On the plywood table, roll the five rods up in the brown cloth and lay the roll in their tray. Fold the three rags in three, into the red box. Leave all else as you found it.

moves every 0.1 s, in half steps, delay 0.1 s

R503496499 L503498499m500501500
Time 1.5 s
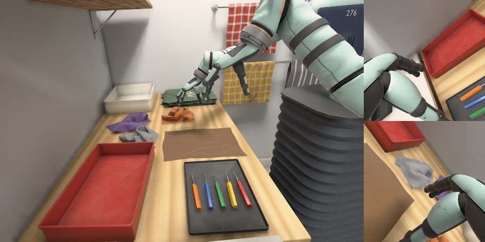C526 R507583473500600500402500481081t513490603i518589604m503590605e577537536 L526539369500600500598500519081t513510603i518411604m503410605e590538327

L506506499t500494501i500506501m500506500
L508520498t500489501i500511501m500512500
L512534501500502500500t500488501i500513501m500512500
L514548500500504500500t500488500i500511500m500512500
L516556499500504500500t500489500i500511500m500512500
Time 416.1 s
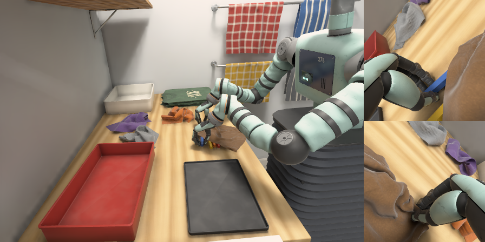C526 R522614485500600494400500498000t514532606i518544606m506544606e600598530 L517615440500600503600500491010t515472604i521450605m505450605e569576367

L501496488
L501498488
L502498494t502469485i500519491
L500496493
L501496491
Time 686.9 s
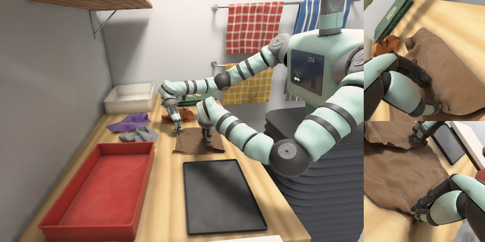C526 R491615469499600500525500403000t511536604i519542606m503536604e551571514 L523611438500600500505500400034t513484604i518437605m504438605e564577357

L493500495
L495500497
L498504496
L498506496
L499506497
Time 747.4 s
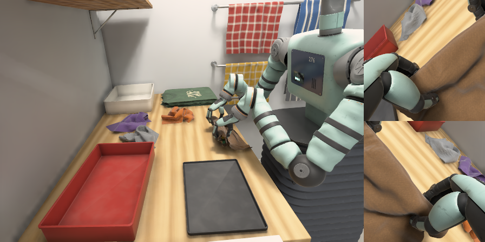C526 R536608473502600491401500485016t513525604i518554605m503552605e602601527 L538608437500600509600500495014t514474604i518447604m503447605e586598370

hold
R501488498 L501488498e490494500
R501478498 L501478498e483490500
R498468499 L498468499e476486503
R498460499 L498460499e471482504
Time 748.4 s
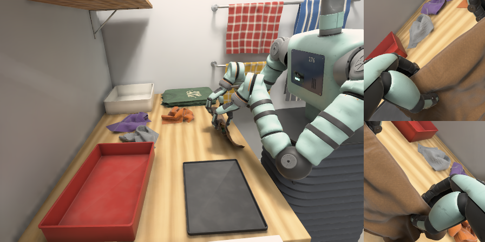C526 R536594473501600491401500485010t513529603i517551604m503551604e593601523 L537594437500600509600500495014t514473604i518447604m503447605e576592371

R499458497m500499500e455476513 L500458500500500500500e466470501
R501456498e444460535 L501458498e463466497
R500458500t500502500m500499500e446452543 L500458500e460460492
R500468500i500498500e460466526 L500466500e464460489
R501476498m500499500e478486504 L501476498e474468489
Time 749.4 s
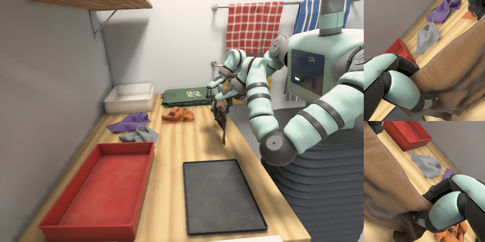C526 R535582472501600492401500484003t513532602i518548604m503547604e577590528 L536582437500600508600500495013t514473604i518447604m503447605e562579369

hold
hold
hold
hold
hold
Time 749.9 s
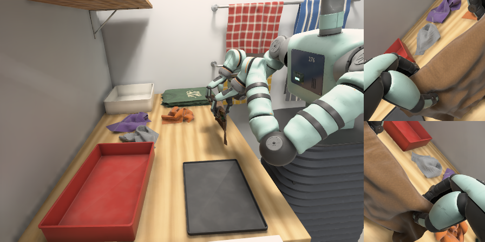C526 R535582472501600492401500484003t513532602i518548604m503547604e577590528 L536582437500600508600500495013t514473604i518447604m503447605e563579369

hold
hold
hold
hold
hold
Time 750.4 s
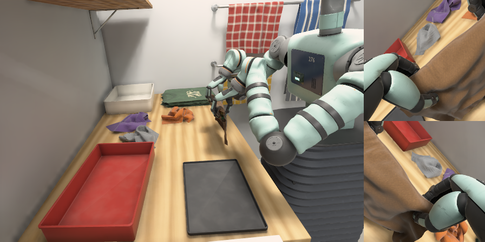C526 R535582472501600492401500484003t513532602i518548604m503547604e577590528 L536582437500600508600500495013t514473604i518447604m503447605e563579369

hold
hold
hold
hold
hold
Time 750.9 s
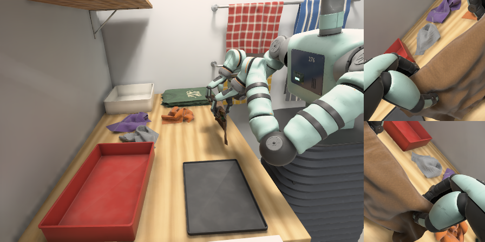C526 R535582472501600492401500484003t513532602i518548604m503547604e577590528 L536582437500600508600500495013t514473604i518447604m503447605e563579369

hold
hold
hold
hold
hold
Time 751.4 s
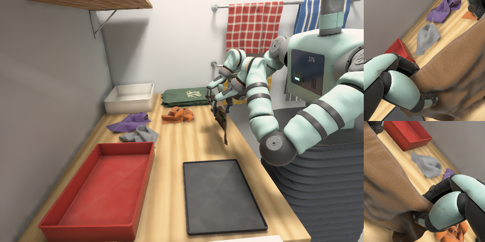C526 R535582472501600492401500484003t513532602i518548604m503547604e577590528 L536582437500600508600500495013t514473604i518447604m503447605e563579369

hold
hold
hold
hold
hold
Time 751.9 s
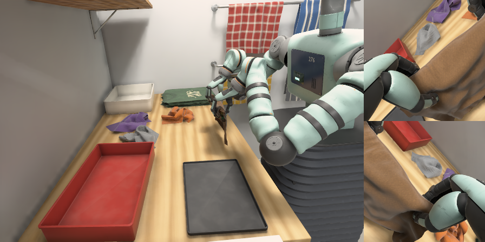C526 R535582472501600492401500484003t513532602i518548604m503547604e577590528 L536582437500600508600500495013t514473604i518447604m503447605e563579369

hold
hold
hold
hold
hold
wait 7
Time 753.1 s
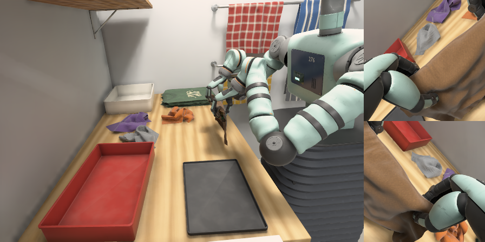C526 R535582472501600492401500484003t513532602i518548604m503547604e577590528 L536582437500600508600500495013t514473604i518447604m503447605e563579369

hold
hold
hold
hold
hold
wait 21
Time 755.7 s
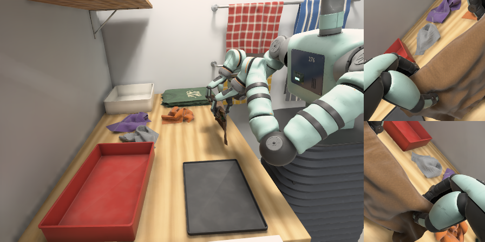C526 R535582472501600492401500484003t513532602i518548604m503547604e577590528 L536582437500600508600500495013t514473604i518447604m503447605e563579369

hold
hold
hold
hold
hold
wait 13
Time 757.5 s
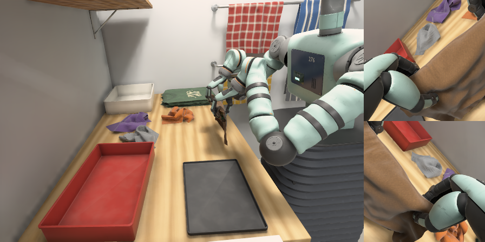C526 R535582472501600492401500484003t513532602i518548604m503547604e577590528 L536582437500600508600500495013t514473604i518447604m503447605e563579369

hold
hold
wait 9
R494494491e490496498 L497494491
R486494481e479488495 L488494479e498496479
R481494472e470482494 L479494471e495486465
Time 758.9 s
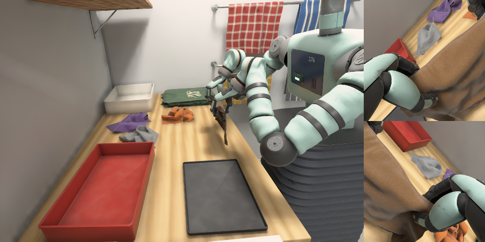C526 R534582471501600492401500484003t513532602i518548604m503547604e576589528 L536582436500600508600500494013t514473604i518447604m503447605e563579369

R475492466e464478492 L473494465500500500500e494482459
R473492462e462476488 L473494462e496482456
R472492463497502501500e469486478 L473492462e502490462
R473492465 L472492463
R473494465 L473494465
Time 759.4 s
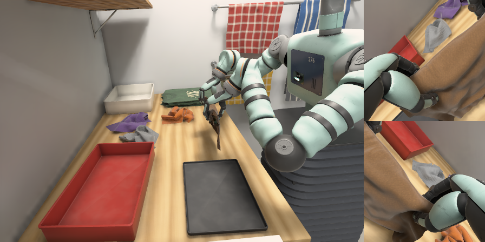C526 R526581462502600491401500485003t513532602i518548604m503547604e567584525 L527581426500600508600500494013t514473604i518447604m503447605e562575358

R473492465 L475494463
R476492461 L475494463
R477494460 L476494461
R480494459 L480494459
R482494459 L484496457
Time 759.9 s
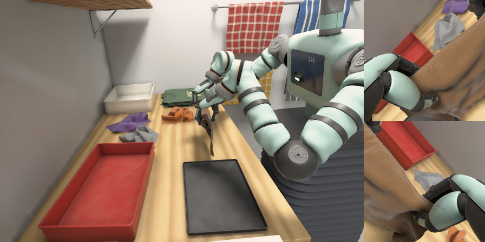C526 R518580451502600491401500485003t513532602i518548604m503547604e560582515 L520580415501600509600500494013t514473604i518447604m503447605e565575351

R485496458 L486498456
R489498456 L486496456
R492496455e491498460 L489498456e518506478
R491496457 L489498456e519506479
R489496456 L489498456e519502476
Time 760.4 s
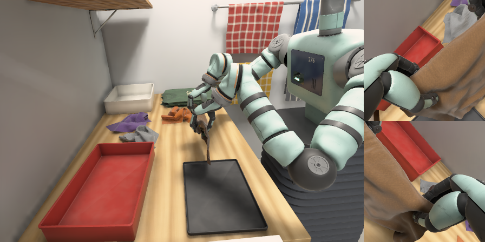C526 R513580438502600491401500485003t513532602i518548604m503547604e556580502 L515580402500600509600500494013t514473604i518447604m503447605e571575342

R489496456 L489498456e518500478
R491498457 L489498456e518500478
R491498457 L489496456e516500480
R491496457 L491498457
R489496456e483474476 L491498457
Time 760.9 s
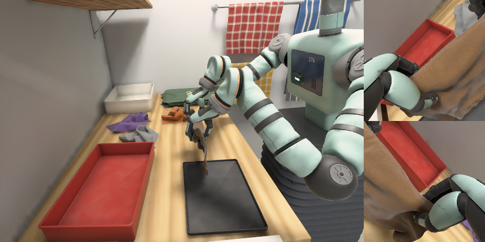C526 R510581426502600491401500485003t513532602i518548604m503547604e553577494 L512581390500600509600500494013t514473604i518447604m503447605e575575336

R489496456e477464484 L489496456
R490496459e480468479 L488498458
R490498459e483468479 L488498458
R491498457e480460479 L491498457
R491496457e480456479 L491498457
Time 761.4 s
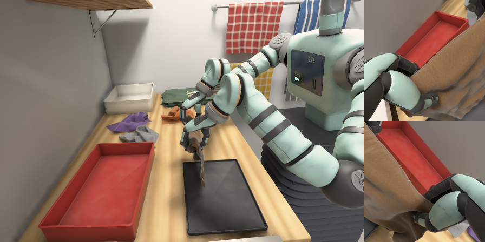C526 R506581413501600492401500485003t513532602i518548604m503547604e548569487 L508581378500600509600500494013t514473604i518447604m503447605e579575331

R492498458e484460477 L491500457
R492500458e492470470 L491500457
R492502458 L494502457
R495504458 L496504456
R498504457 L497504459
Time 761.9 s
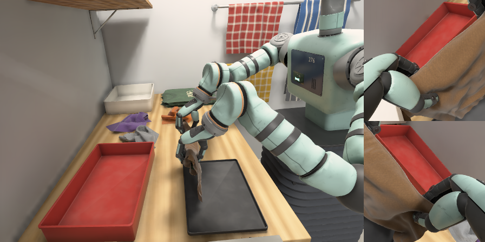C526 R503582401502600491401500485003t513532602i518548604m503547604e545559479 L505583365500600509600500494013t514473604i518447604m503447605e584574327

R497504459 L496504461
R497504469 L498504467
R499502480 L500502478
L501498491
hold
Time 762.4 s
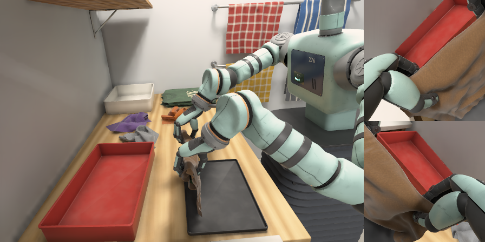C526 R502584391501600491401500485003t513532602i518548604m503547604e547556469 L504585355500600509600500494013t514473604i518447604m503447605e588574324

R503496502
hold
hold
hold
R502494504 L502496504
hold
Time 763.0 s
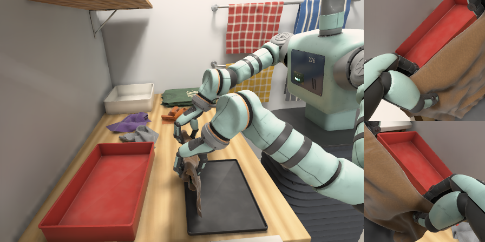C526 R502584391501600491401500485003t513532602i518548604m503547604e547556469 L504585355500600508600500494013t514473604i518447604m503447605e588574324

hold
hold
hold
R508502503 L505500503
R512506504 L509504504
R515510506 L514508505
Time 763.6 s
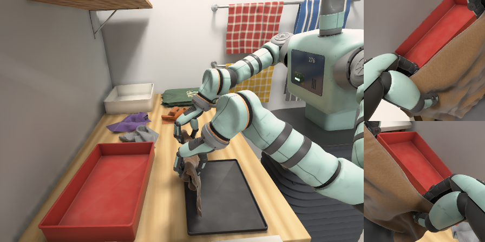C526 R502585391501600491401500485003t513532602i518548604m503547604e547556469 L504585356500600508600500494013t514473604i518447604m503447605e588574324

R518514505 L517512504e511516505
R519516504 L518514503501500498500e514516505
R520516502 L519514501
R520516502 L520512502
R521514505 L521512505
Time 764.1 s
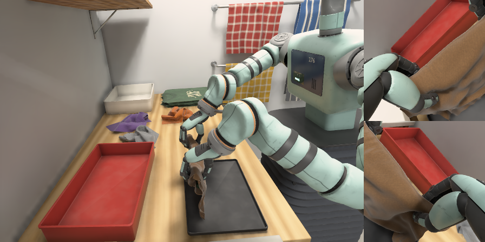C526 R506589392501600491401500485003t513532602i518548604m503547604e548561471 L508589356501600509600500495013t514473604i518447604m503447605e592577324

R521514505 L519514504
R519514504 L519514504
R520514502 L522514503
R522514503 L522512503
R522512503 L522512503
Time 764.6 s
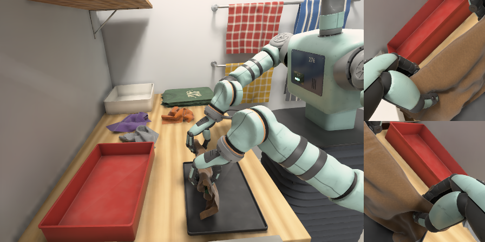C526 R512594392501600491401500485002t513532602i518548604m503547604e550565472 L514594357501600509600500495013t514473604i518447604m503447605e598580324

R522514503 L522514503
R522514503 L520512502
R522512503 L520512502
R522514503e503506502 L521514505
R522514503 L522514503
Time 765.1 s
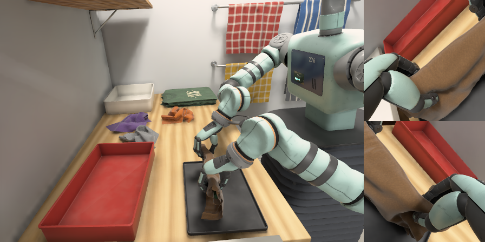C526 R517599392501600491401500485002t513532602i518548604m503547604e552570473 L519599357501600509600500494013t514473604i518447604m503447605e604583323

R522512503 L523512502
R522512503 L522510503e520514506
R522512503 L522512503
R522512503 L522512503
R522512503 L522512503
